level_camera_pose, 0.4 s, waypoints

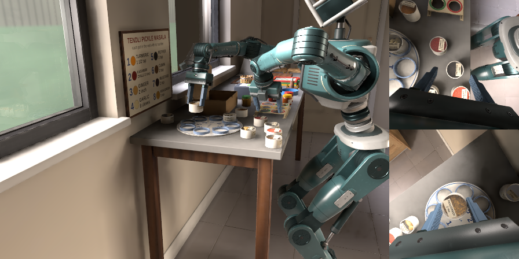R -4 307 1351, -17 96 -20, -75 1 66, 57. L 281 326 1294, 25 87 43, 87 0 -50, 76. Base. Camera 431, -1 30 95, 100 3 0
R499577588483596480425501566057 L570582574525587543587500450076 B500500500

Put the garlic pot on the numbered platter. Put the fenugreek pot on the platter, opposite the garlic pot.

R490583589480596482435500576052 L575587577529587541582500442076
